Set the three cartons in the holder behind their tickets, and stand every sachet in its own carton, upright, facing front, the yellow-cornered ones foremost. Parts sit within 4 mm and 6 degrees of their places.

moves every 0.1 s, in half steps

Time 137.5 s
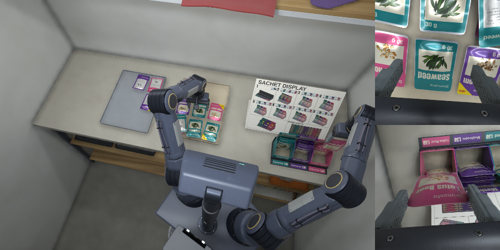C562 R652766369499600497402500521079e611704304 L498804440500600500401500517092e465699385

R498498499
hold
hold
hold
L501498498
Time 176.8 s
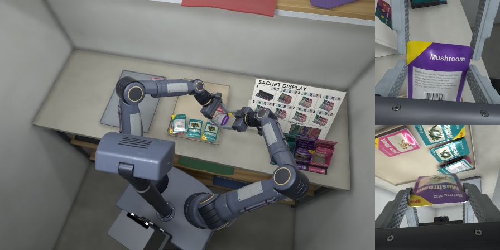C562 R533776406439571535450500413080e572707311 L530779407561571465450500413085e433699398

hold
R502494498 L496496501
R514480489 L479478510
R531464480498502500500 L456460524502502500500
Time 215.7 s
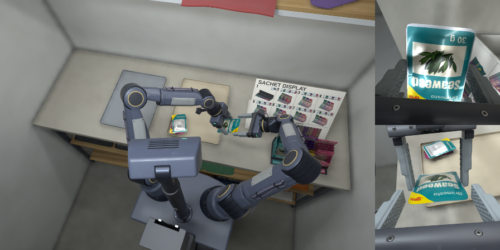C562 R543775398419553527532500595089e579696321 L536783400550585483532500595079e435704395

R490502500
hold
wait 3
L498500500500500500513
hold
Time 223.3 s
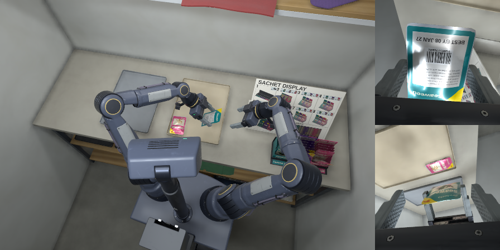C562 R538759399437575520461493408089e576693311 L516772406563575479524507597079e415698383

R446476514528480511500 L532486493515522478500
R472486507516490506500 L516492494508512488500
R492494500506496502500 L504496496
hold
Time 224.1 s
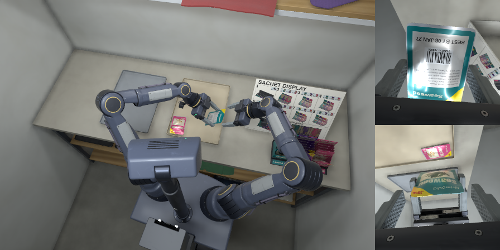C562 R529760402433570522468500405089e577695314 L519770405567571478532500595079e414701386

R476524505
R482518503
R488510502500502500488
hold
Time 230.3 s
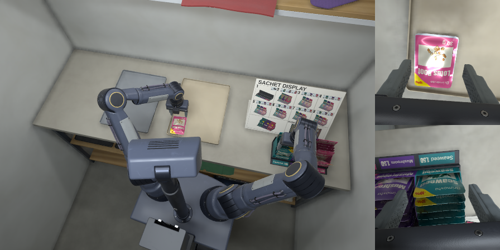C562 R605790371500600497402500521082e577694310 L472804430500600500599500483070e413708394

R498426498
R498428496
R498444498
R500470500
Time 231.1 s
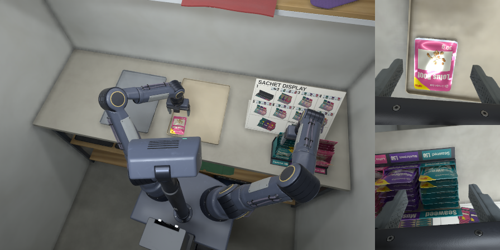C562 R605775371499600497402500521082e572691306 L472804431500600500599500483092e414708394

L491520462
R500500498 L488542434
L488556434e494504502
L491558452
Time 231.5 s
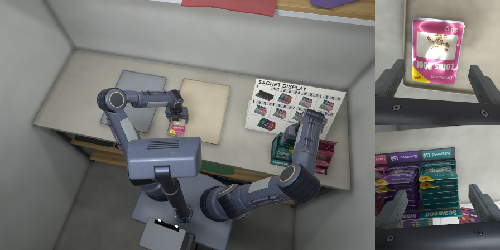C562 R605775371499600497402500521082e572691306 L470812421500600500599500483086e413707393

L495550474
L498534492
L500520498
L500510500
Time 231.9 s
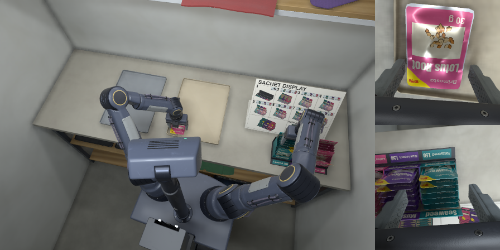C562 R605775371499600497402500521082e572691306 L469821418500600500599500483086e414711397

L496504500
hold
L496502498
L498504498
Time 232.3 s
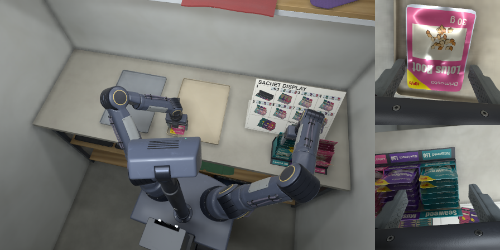C562 R605775371499600497402500521082e572691306 L469821418500600500599500483086e414711397

L498506498
L498506498
L498504498
L500502500
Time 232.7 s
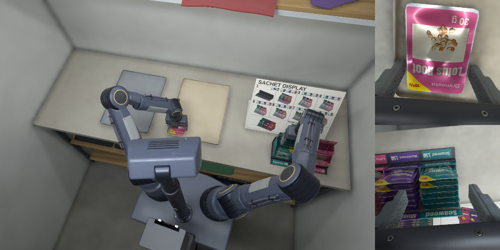C562 R605775371499600497402500521082e572691306 L469823418500600500599500483086e414712398

hold
hold
L498500498500500500489
hold
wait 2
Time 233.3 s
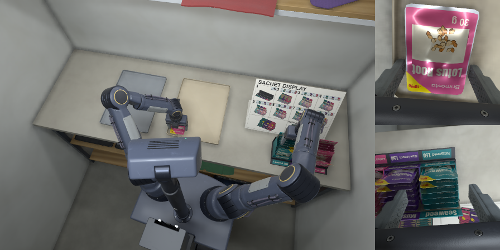C562 R605775371499600497402500521082e572691306 L469823418500600500599500483084e414712398

hold
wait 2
L500498498500500498495
hold
hold
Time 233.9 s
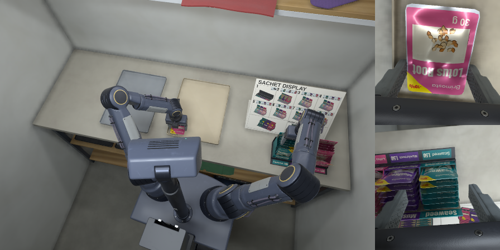C562 R605775371499600497402500521082e572691306 L469823418500600500599500483079e414712398

R480498507500510508507 L498476498
R457498519499522518500 L500452498
R433498530499532528500 L502428498500496500500
R417498538497540534500 L506416496498490496500
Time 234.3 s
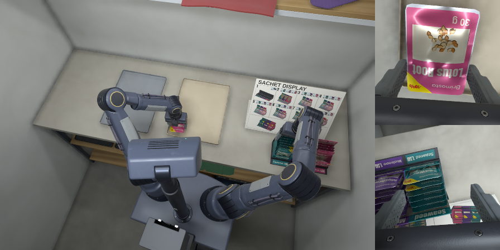C562 R597775375487599497407489535089e574692308 L469814418501600500599499484079e412707393

R403496545493548538500 L518408493492476488500
R393494549489550542500 L534412489487460478500
R386494553485554544500 L546426487481448473500
R389492551483554540500e517514527 L548448483477444473500
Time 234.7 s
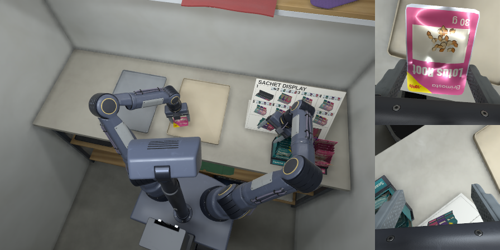C562 R575774386458591500433469567089e578695315 L476796416515599494598486512079e409701383

R387490549481552535500 L550460483475444473500
R385488545479552533500 L552464485473444473500
R383488545475552531500 L554468488469444475500
R385488543473552527500 L554472488467444477500
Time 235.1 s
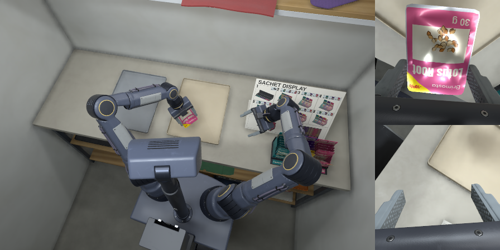C562 R550772396438578506472471592089e578696320 L487788413538591485580476555079e408700381

R387486539473552521500 L554474488465448479500
R385484535473554519500 L556472488461448479500
R397484527476550515500 L552472489462454483500
R409484523478544511500 L548474489464458485500
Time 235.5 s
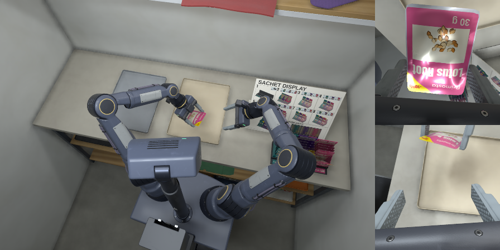C562 R527769404432571516512490599089e574694323 L499783411557579479550486585079e408701383

R425486518484536508500 L542478491468466487500
R444488510490526506500 L530484493476476491500
R470492505494514502500 L516490494486486494500
L506496496
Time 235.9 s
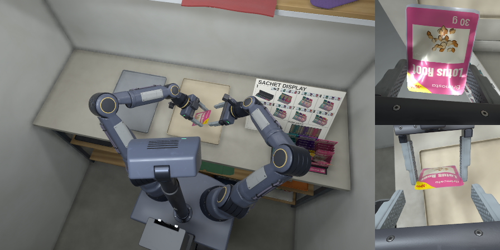C562 R515767407433571522531500595089e571693324 L506779410567571478532500595079e408703385

R500500500502502500500 L500500498500500500500
R502500498
hold
L500498498
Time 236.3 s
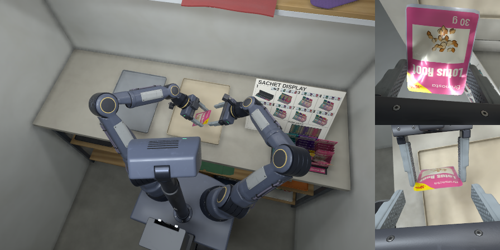C562 R515767407433570523532500595089e571693324 L506779410567571478532500595079e408703385

hold
R492506500
R478520505
R468528509498498498500
R470526507
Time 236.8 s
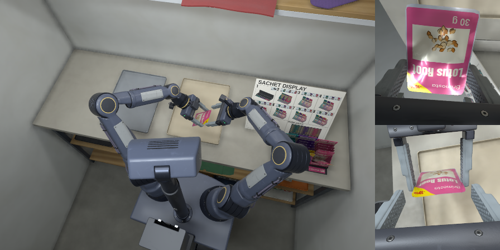C562 R511770408433571522532500595089e571694328 L506779410567571478532500595079e408703385

R478520505
R486514502
R492508500500500500488
hold
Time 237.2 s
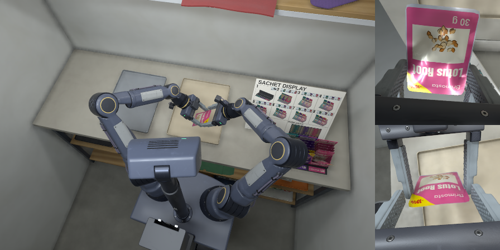C562 R507774409433571522531500595089e570695332 L506779410567571478532500595079e408703385

hold
hold
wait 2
L500498498500500500513
hold
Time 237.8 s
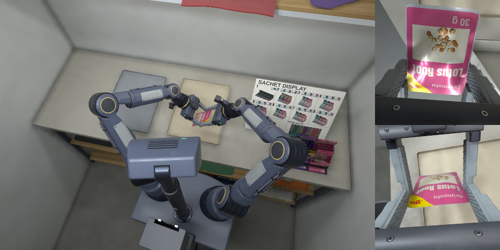C562 R507774410433571522531500595079e570695332 L506779410567571477532500595079e408703385

hold
hold
hold
hold
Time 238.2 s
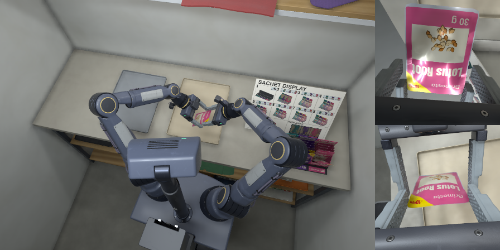C562 R507774409433571522531500595079e570695332 L506779410567571477532500595092e408703385

R510486494 L494496500
R530466487502500500500 L488488502
R559450480504494498500 L482480503
R587446472504486492500 L478474503
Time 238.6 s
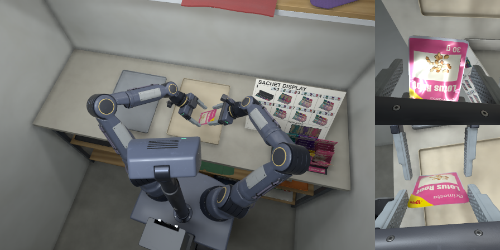C562 R516767407433572521528498596079e570693326 L503777411567571478532500595092e407702383

R607450469506478488500 L482478503
R617458465510470486500e513498464 L490490502
R625466462513464482500
R625474460513462480500
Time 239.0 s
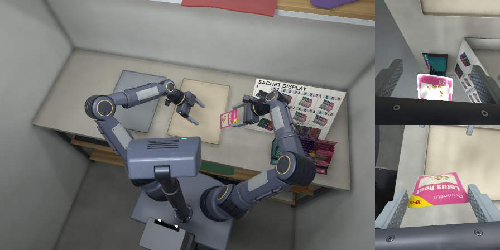C562 R542758399438578513506488599079e572692317 L502775411567571477532500595092e406701381

R623478460513462480500 L500498498
R625482458515460480500
R629488456515458478500
R627494454515458478500
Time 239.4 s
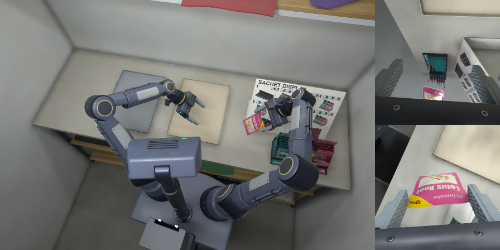C562 R569755391448585505475479595079e574692314 L502774411567571477532500595092e406700381

R627498454513456478500
R625502452513456478500
R625506452513456478500
R627508450513454476500
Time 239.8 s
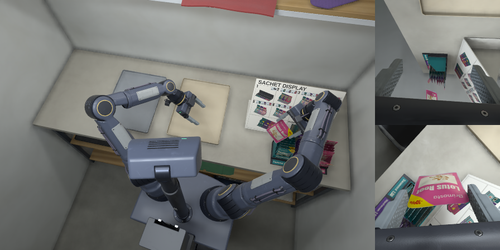C562 R595755381461592499443477579079e577694314 L502774411567571477532500595092e406700381

R629512450513452476500
R630516448511452474500e530520499
R623522450509452474500
R626526448509452474500
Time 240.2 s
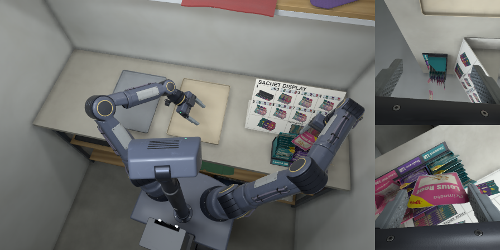C562 R623759370479598496416484552079e582698314 L502774411567571477532500595092e406701381

R622526447507454476500
R615528449505456476500
R595526459505462478500
R577522466503470482500
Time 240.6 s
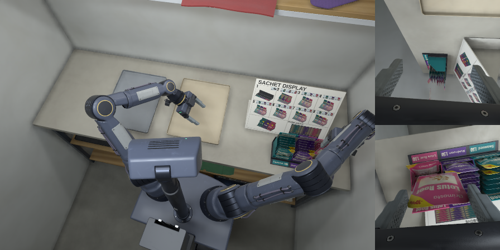C562 R645765361495600496403496525079e587702313 L502774411567571477532500595092e406701381

R549514477502480488500
R520506489500490494500
R504500496
R498498500500500498500
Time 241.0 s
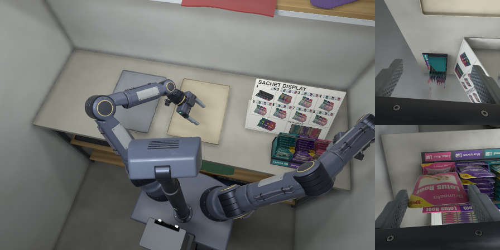C562 R650766359499600496402500518079e589703313 L502774411567571477532500595092e406701381

R498498500
R498498498
R498508504500502500500
R500524512502506500500
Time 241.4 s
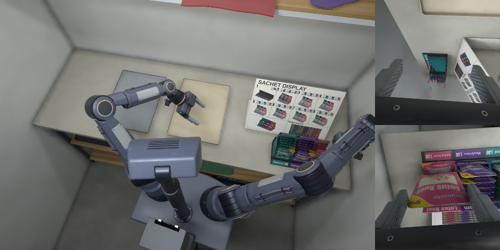C562 R650768360499600497402500519079e589703313 L502774411567571477532500595092e406701381

R500540514504506500500
R500552508
R500564500502502502500
R500572498502500504500
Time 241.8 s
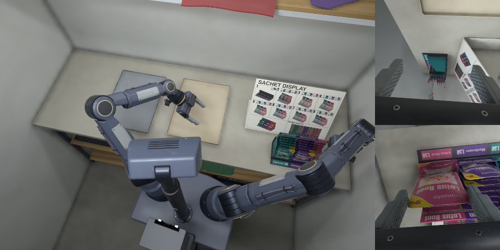C562 R651780361498600499402498522079e591705314 L502774411567571477532500595092e406701381

R500572498502500506500
R498568498
R498554496500500502500e520522499
R498538498500500502500
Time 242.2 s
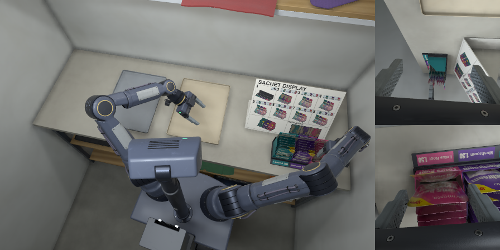C562 R651794361495600499402495522080e596710314 L502775411567571477532500595092e406701381

R498526498500500498500
R496520498498500494500
R496518500498500494500
R496510500498500494500
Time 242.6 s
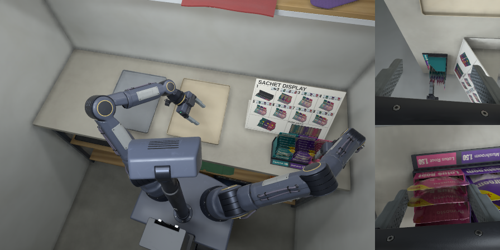C562 R650798362498600498402499522080e596711314 L502774411567571477532500595092e406701381

R496506498
hold
hold
hold
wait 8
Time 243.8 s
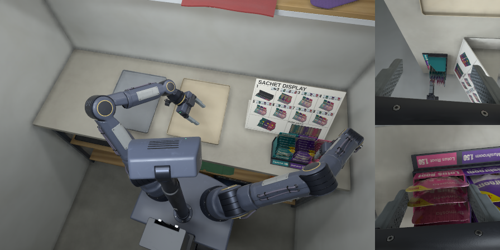C562 R650799362499600498402500522079e596710314 L502774411567571477532500595092e406701381

E499500
E486500
E460499
E426498
E394497
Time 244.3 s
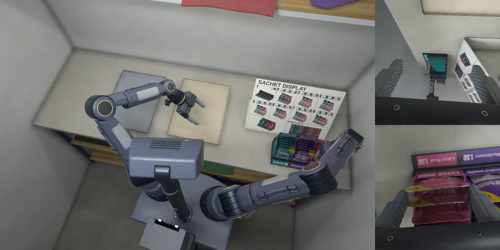C562 R650799362499600498402500522079e596710314 L502774411567571477532500595092e406701381

E370497
E357496
E357496
E370497
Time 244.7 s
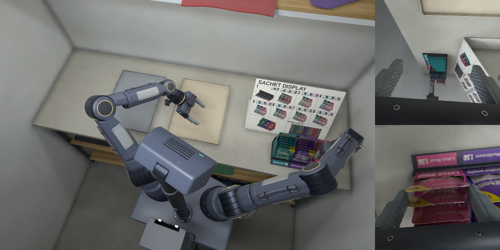C562 R650799362499600498402500522079e596710314 L502774411567571477532500595092e406701381

E393498
E427498
hold
R499500497
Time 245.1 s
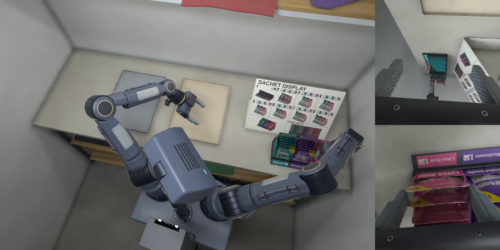C562 R650799362499600498402500522079e596710314 L502774411567571477532500595092e406701381

hold
hold
hold
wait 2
R499492497
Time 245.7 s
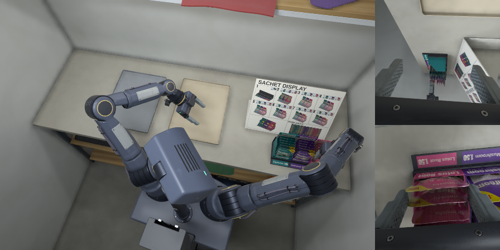C562 R650799362499600498402500522079e596710314 L502774411567571477532500595092e406701381

R499482497
R498466499
R496454498
R498440499
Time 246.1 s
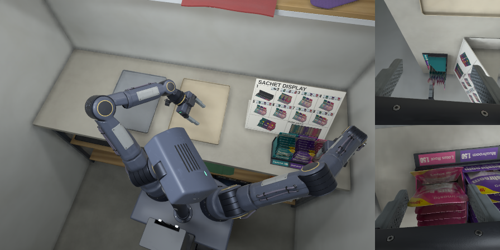C562 R650791361499600498402500522079e594709314 L502774411567571477532500595092e406701381

R498428499
R498422499
R498420499
R498424499
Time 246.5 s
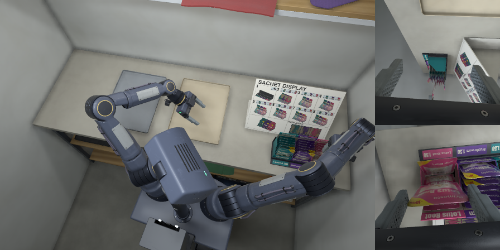C562 R650775361500600498402500522079e591705313 L502774411567571477532500595092e406701381

R496436498
R496462498
R498486499
hold
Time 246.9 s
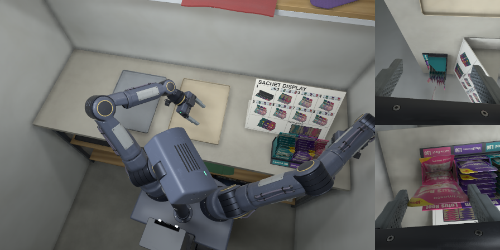C562 R650768361499600498402500522079e590704313 L502774411567571477532500595092e406701381

hold
R496498491496500500494
R494496481490500502500
R492498468487500502500
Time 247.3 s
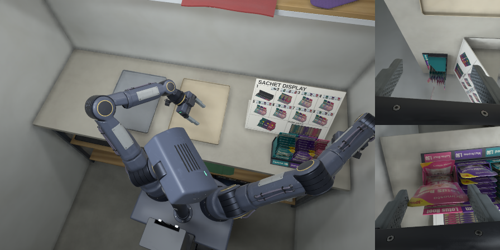C562 R650768359499600493402500522079e590704314 L502774411567571477532500595092e406701381

R489502460487500502500
R489508456487500502500
R489514460486500504500
R491522470486500504500
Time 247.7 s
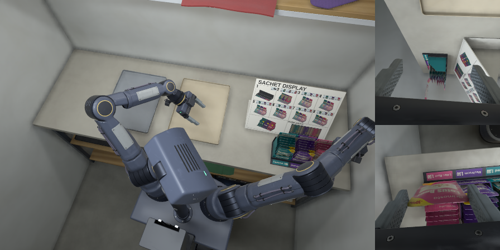C562 R648771351496599484402500522079e588703313 L502774411567571477532500595092e406701381

R493528483489500503500
R497528496493500501500
R500524504496500500500
R501514512
